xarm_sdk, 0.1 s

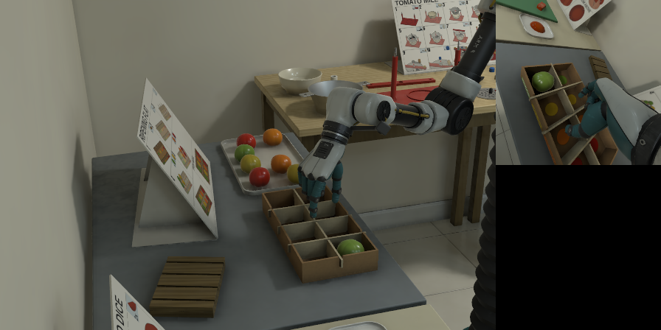R 561 -281 87, 1 0 -100, 99 13 1, 45, tips 15 6 124, 15 88 125, 6 43 74, -10 41 66, -22 39 60. Base. Camera 1482 531 749, -60 -69 -42, -74 67 -5
arm.set_servo_cartesian([561.1, -280.8, 86.7, 179.6, -0.1, 97.3])
arm.set_gripper_position(399)
arm.move_thumb(14.8, 5.7, 124.3)
arm.move_index(14.5, 88.3, 125.5)
arm.move_middle(6.2, 43.2, 74.1)
arm.move_ring(-9.6, 40.8, 65.7)
arm.move_little(-21.6, 39.2, 59.7)
base.move(0.0, 0.0, 0.0)

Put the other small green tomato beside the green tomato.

arm.set_servo_cartesian([541.5, -332.8, 85.7, 179.7, -0.2, 92.8])
arm.set_gripper_position(402)
arm.move_thumb(14.8, 5.5, 124.3)
arm.move_index(14.6, 88.5, 125.5)
arm.move_middle(6.2, 43.3, 73.6)
arm.move_ring(-9.7, 40.8, 65.2)
arm.move_little(-21.5, 39.2, 59.9)
base.move(0.1, -0.1, 0.0)
